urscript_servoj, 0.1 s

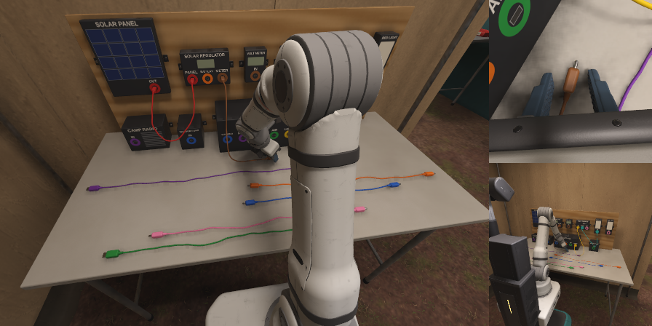R joints -6 19 116 -45 38 95, 575 -42 17, 29 -41 -87, -81 -58 1, 40. Torso joints 274. Base. Head -8 44. Camera 5 138 550, 71 -10 -70, -14 -99 0
servoj([-0.1072, 0.3389, 2.0307, -0.7909, 0.6613, 1.6629])
rq_move(163)
set_torso([0.274])
set_base([0.000, 0.000, 0.0000])
set_head([-0.1413, 0.7688])

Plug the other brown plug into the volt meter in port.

servoj([-0.1059, 0.3460, 2.0327, -0.7989, 0.6542, 1.6731])
